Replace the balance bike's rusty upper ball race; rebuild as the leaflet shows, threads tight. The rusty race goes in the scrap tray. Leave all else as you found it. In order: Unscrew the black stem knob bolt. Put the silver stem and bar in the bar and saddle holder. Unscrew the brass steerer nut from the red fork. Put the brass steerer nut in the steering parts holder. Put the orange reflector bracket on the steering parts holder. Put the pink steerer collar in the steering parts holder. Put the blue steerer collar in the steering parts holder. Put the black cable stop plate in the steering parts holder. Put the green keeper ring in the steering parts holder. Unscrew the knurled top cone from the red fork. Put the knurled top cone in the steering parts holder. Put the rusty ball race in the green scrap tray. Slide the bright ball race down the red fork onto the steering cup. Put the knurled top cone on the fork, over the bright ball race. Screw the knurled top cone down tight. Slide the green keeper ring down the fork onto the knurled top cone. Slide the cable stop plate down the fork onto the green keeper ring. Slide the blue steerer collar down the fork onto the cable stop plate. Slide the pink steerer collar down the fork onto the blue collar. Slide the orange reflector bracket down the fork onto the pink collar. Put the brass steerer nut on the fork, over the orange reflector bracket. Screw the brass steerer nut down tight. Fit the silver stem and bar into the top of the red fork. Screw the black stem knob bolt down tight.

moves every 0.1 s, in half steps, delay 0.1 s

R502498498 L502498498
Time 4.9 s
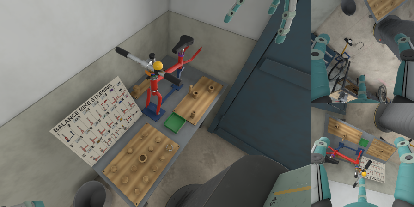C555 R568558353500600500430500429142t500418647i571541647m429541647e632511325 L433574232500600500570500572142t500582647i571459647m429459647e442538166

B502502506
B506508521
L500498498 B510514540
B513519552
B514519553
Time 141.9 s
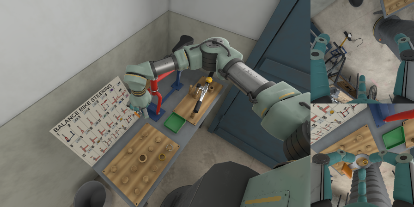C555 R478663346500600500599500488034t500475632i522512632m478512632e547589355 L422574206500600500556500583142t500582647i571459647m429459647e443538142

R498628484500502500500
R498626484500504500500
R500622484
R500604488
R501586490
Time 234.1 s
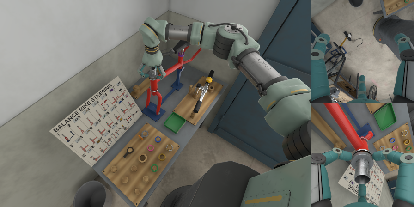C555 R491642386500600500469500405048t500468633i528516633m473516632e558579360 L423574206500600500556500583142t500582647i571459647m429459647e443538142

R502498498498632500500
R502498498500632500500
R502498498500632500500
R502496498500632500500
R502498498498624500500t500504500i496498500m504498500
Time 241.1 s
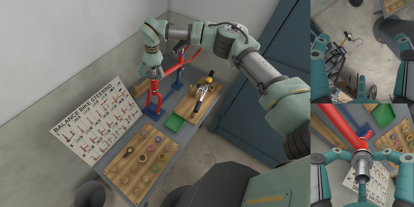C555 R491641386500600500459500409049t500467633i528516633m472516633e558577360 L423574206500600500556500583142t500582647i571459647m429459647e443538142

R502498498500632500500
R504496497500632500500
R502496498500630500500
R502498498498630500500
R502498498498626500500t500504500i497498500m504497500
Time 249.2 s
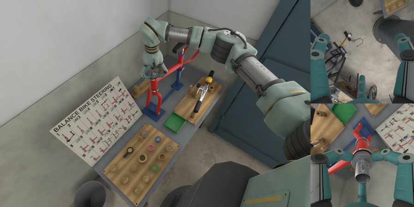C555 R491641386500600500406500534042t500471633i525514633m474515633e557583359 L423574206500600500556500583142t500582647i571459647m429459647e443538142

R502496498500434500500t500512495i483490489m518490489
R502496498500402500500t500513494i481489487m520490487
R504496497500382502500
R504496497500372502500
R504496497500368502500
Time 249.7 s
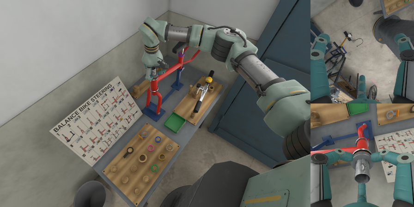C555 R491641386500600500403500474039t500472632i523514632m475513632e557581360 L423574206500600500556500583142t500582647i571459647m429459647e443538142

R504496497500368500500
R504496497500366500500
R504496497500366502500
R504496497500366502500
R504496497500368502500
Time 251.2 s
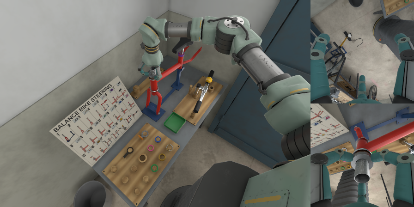C555 R491641386500600500599500510039t500472632i523513632m475513632e557572360 L422574206500600500556500583142t500582647i571459647m429459647e443538142

R502496498500368500500
R502494498502366500500
R502494498502366502500
R504494497502366502500
R504492497500366500500
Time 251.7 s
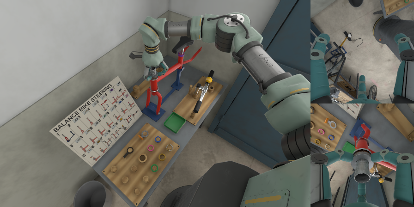C555 R491641386500600500546501589039t500472632i523513632m475513632e557570359 L423574206500600500556500583142t500582647i571459647m429459647e443538142

R504494497502366500500i482490489m520492488
R502494498500372500500
R502496498500400500500
R502494498500434500500
R502496498500468500500
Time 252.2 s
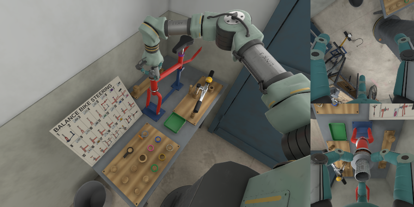C555 R491640386500600499459500591039t500472632i524513632m476513632e556568359 L423574206500600500556500583142t500582647i571459647m429459647e443538142

Rt500511494i484492491m517492490
R502496498500496500500t500508496i487494494m514495493
hold
hold
R504486497i487494493m514494492
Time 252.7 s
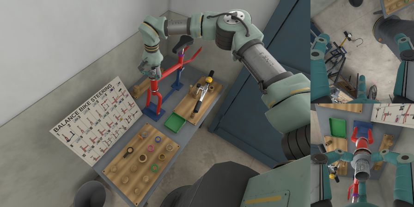C555 R491640386500600499450500587039t500472632i524513632m476513632e556568359 L423574206500600500556500583142t500582647i571459647m429459647e443538142

R504474497
R504462497
R502456498
R502452498t500509495i485493492m515494491
R502450498t500510494i484492491m516493490
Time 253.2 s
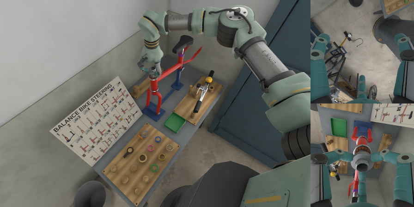C555 R491634386500600499450500587039t500472632i524513632m476513632e557565359 L423574206500600500556500583142t500582647i571459647m429459647e443538142

R502448498
R502444498t500508496i486494493m514494492
R501438494500502500500
R500438484500506500500
R493450465500514500500
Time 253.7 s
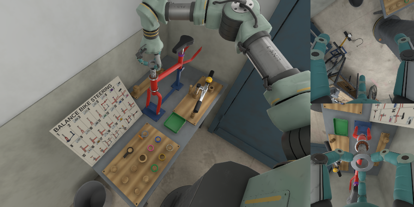C555 R491623386500600499451500587039t500472632i524513632m476513632e557559358 L423574206500600500556500583142t500582647i571459647m429459647e443538142

R486468441500522500500
R478492414500532500500
R472508397500538500500
R469522387500544500500
R468532385500546500500t500510495i484492492m516493491
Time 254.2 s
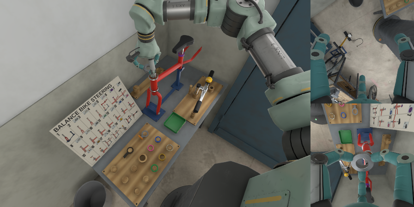C555 R487619371500600500469500595039t500472632i524514632m476513632e557556357 L423574206500600500556500583142t500582647i571459647m429459647e443538142

R471542389498548500500t500511494i482491490m518492489
R471550393498548500500t500513493i481490488m520491487
R474558399498548500500
R475566402498548500500
R478576408500548500500
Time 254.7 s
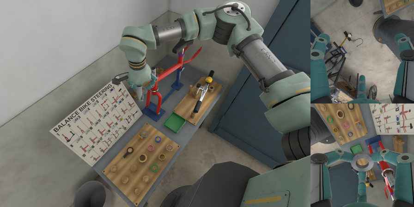C555 R480630347500600500504500600039t500472632i524513632m476514632e551561357 L422574206500600500556500583142t500582647i571459647m429459647e443538142

R476584412500548500500
R479592418500548500500
R479596420498548502500e453580480
R481600422498548502500e450584476
R482602424500548502500e450588470
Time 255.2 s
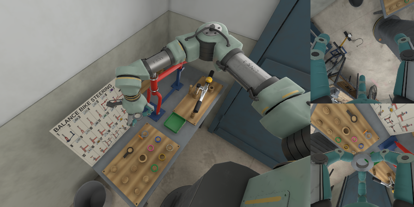C555 R474650329500600500539500592039t500472632i524513632m476514632e540574354 L422574206500600500556500583142t500582647i571459647m429459647e443538142

R482602424500548500500
R482602424500548500500
R480604424500548500500
R480604424500548502500
R480604424500548502500
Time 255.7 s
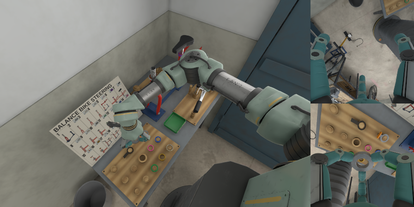C555 R470673313501600500569500572039t500472632i524513632m476514632e530592347 L422574205500600500556500583142t500582647i571459647m429459647e443538142

R482602424500548502500
R482600426500546500500
R485596431500544500500
R488584443500536500500
R490570459500526502500i480491488
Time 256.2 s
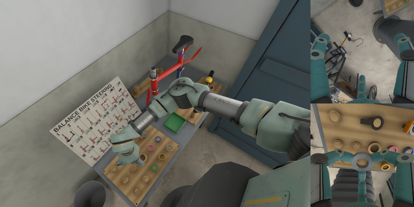C555 R465695297501600500590499544039t500472632i524513632m476514632e522611333 L422574205500600500556500583142t500582647i571459647m429459647e443538142

R495554476500514502500
R501540490t500511493i482492490m518491489
R504522497t500508495i486495493m514494492
hold
R502500500
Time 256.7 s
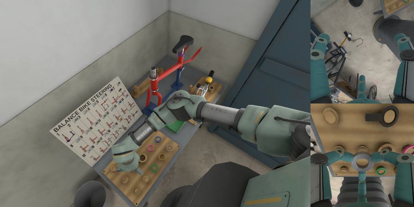C555 R464706292500600500593500536039t500472632i524514632m476514632e520620326 L422574205500600500556500583142t500582647i571459647m429459647e443538142

Ri486494493
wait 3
R502496502
R503496504
hold
hold
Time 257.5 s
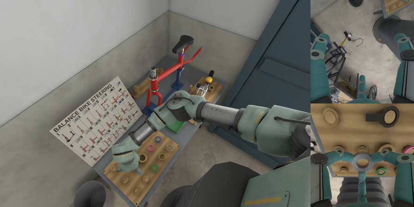C555 R464706293500600500593500537039t500472632i523514632m476514632e520620326 L422574205500600500556500583142t500582647i571459647m429459647e443538142

hold
R504510499
R504522499
R504538499
R504544501
R504540501
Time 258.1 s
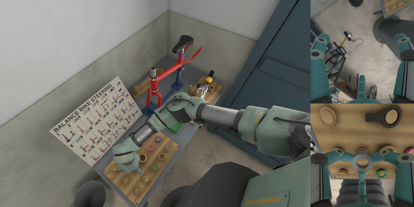C555 R464709293500600500593500537039t500472632i523514632m476514632e521622324 L422574205500600500556500583142t500582647i571459647m429459647e443538142

R504530501
R502518500
R502514500
R502508500
hold
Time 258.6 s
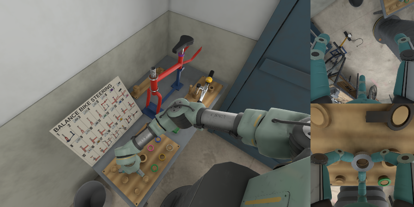C555 R464716293500600500593500537039t500472632i523514632m476514632e521626321 L422574205500600500556500583142t500582647i571459647m429459647e443538142

hold
hold
Rt500506497i489495495m512495494
Rt500502499i496498499m504498498
Rt500499500i501500500m499500500
Rt500498500i501501500m498501500
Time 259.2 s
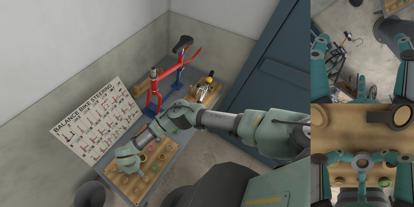C555 R464717293500600500593500537040t500472632i524514633m475513632e521626320 L422574205500600500556500583142t500582647i571459647m429459647e443538142

Rt500496500i502502499m497502500
hold
R504494499t500498500m499501500
R504484499i502501501
R502468500t500500501
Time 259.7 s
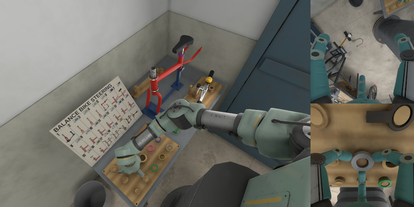C555 R464717293500600500593500537047t500468632i526516632m472515632e521626321 L422574205500600500556500583142t500582647i571459647m429459647e443538142

R502448502m500501501
R504430503i501500500
R508420511e503462536
R509414521
R514406541
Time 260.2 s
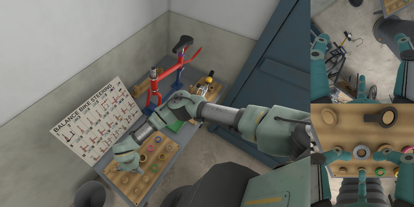C555 R464704294500600500593500537048t500468633i528516633m472516633e521620326 L422574205500600500556500583142t500582647i571459647m429459647e443538142

R520396560
R524390573
R527386577
R527386577
R527386577
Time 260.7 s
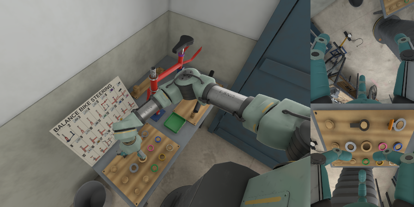C555 R468682307500600500593500537048t500468633i528516633m472516633e527606340 L422574206500600500556500583142t500582647i571459647m429459647e443538142

R527386577
R525386577
R525386579
R527388579
R527388579
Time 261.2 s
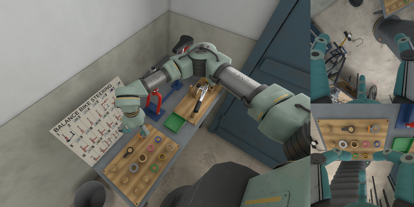C555 R473658324500600500593500537048t500468633i528516633m472516633e537589351 L422574205500600500556500583142t500582647i571459647m429459647e443538142

R527388579
R527390581
R528394587
R531400593
R531408599
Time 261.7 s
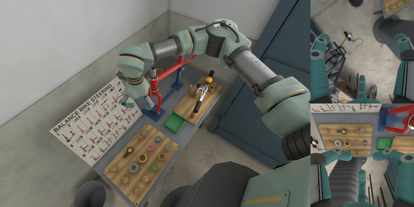C555 R478634342500600500593500537048t500468633i528516633m472516633e547573357 L422574206500600500556500583142t500582647i571459647m429459647e443538142

R535420606
R536432614
R538450620
R539466624
R539482622
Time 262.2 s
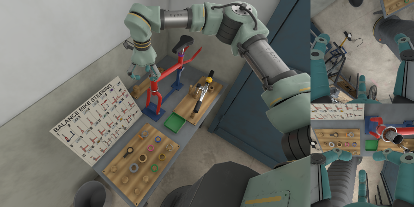C555 R486619366500600499593500536048t500468633i528516633m472516633e556562358 L423574206500600500556500583142t500582647i571459647m429459647e443538142

R537492612
R530508585
R519522554
R509534525
R505536507
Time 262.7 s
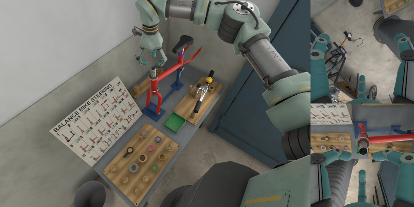C555 R492620386500600499593500536048t500468633i528516633m472516633e557562359 L423574206500600500556500583142t500582647i571459647m429459647e443538142

R502524500
hold
hold
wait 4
R501498496
hold
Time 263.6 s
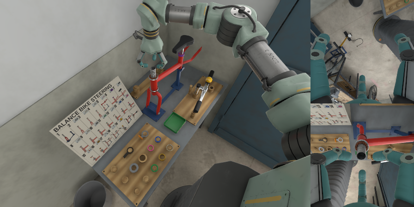C555 R492625387500600500593500536048t500468633i528516633m472516633e557565359 L423574206500600500556500583142t500582647i571459647m429459647e443538142

hold
hold
R504508497
R504522497
R504538497
R502550498
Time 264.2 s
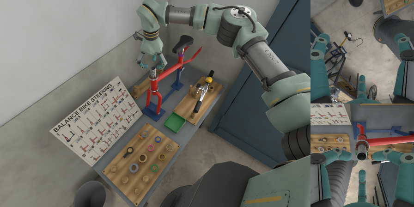C555 R492626386500600500593500536048t500468633i528516633m472516633e557565359 L423574206500600500556500583142t500582647i571459647m429459647e443538142

R502558498
R502558498
R502550498
R504538497
R502526498
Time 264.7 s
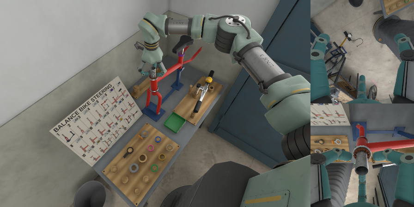C555 R492638386500600500593500537048t500468633i528516633m472516633e557572360 L422574206500600500556500583142t500582647i571459647m429459647e443538142

R504518497
R502510498
hold
hold
hold
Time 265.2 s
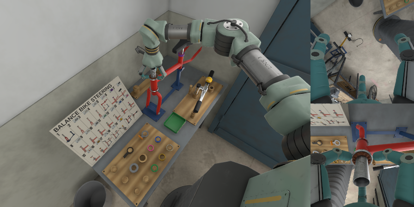C555 R492643386500600500593500536048t500468633i528516633m472516633e557574360 L423574206500600500556500583142t500582647i571459647m429459647e443538142

R502496498
Rt500504500i496498500m503498500
Rt500512500i490494500m510494500
R504496497i490494500
Rt500507500i496497500m505497500
Rt500501499i499499499m502499499
Rt500505496i493496495m507496495
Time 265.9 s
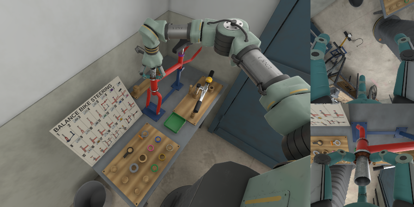C555 R491642386500600500593500537035t500475635i522513634m478513634e557574360 L422574206500600500556500583142t500582647i571459647m429459647e443538142

Rt500508494i488493492m511493492
Rt500511493i485492491m514492491
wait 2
R502486500t500515491i480489487m519489487
R502476500t500517490i479488485m521488485
R502462500i478488484m521488484
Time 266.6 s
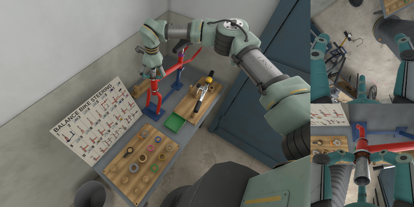C555 R492643386500600500593500536035t500475633i522513633m478512633e557574360 L422574206500600500556500583142t500582647i571459647m429459647e443538142

R504458497t500517489
R504454497
R504454497
R502452498
R502452498
